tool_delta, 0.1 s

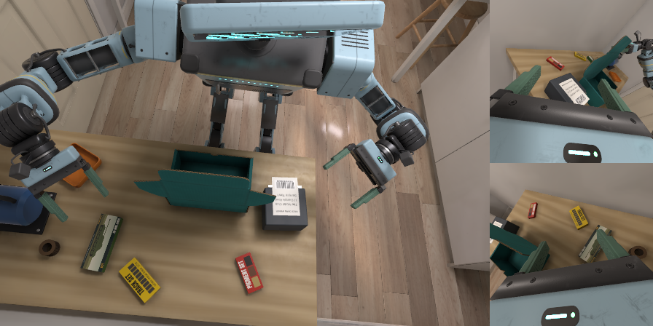R -317 685 184, 49 64 -59, -83 13 -55, 92. L 297 689 246, -79 23 -56, -61 -29 74, 110. Base. Camera 888, 7 92 40, 100 -8 0

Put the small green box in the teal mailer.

R482511520483487517500 L500500500 B500500500
